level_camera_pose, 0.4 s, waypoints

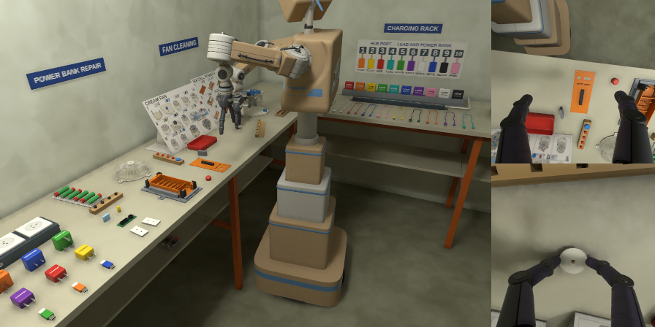R -72 719 1911, 1 100 0, -21 0 -98, 38, tips 0 -28 146, 0 27 146. L -102 539 1435, 0 100 1, -33 0 -94, 126, tips 0 75 146, 0 -74 147. Base. Camera 1587, -2 46 89, 100 4 0
R482680728501600500479500402038t500500500i500500500 L475635609500600501467500406126t500500500i500500500 B500500500

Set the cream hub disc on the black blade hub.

R482678728501600500479500402023t500512497i500483495
